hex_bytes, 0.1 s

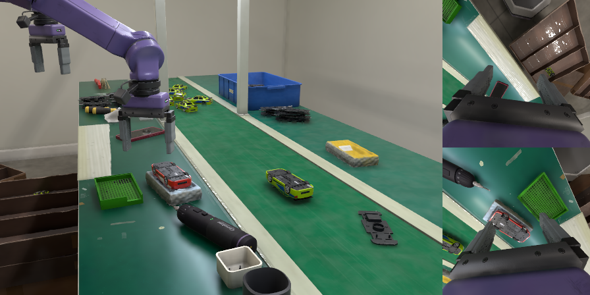R -169 288 895, 0 100 0, -98 0 19, 94. L -489 148 1191, 0 100 0, -89 0 45, 94. Camera 419, 0 31 95, 100 1 0

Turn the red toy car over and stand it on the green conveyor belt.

7BA7CF8217FF802719000800800800800800800000
